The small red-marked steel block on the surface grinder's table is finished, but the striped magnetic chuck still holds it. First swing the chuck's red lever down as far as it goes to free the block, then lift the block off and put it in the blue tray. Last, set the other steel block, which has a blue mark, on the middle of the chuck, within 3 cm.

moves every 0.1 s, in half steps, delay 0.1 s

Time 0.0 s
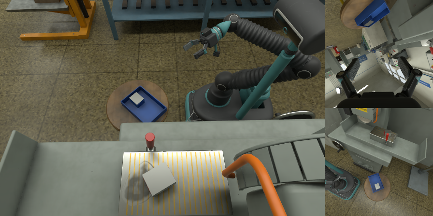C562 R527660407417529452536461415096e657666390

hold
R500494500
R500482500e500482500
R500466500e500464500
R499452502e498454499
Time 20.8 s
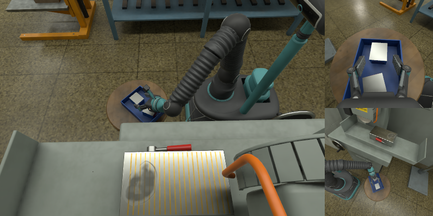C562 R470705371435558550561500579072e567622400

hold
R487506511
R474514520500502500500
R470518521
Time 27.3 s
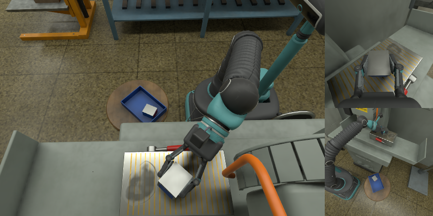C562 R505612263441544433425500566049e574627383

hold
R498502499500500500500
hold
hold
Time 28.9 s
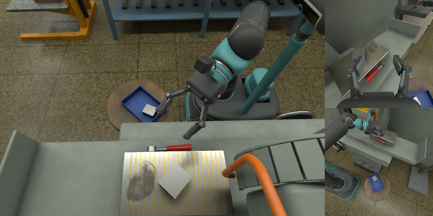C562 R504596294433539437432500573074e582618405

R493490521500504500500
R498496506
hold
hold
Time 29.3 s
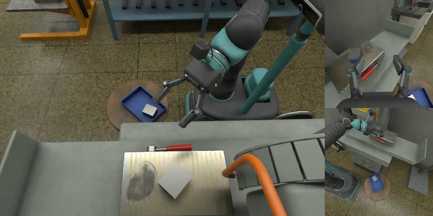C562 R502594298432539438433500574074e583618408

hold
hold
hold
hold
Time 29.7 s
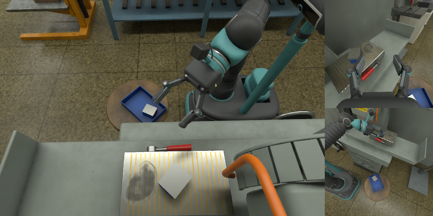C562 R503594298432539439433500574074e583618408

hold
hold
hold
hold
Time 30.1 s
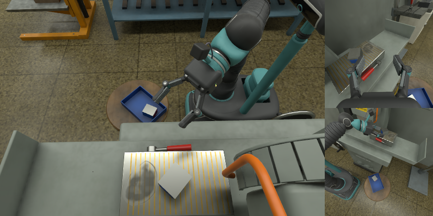C562 R503594298432539439433500574074e583618408

done
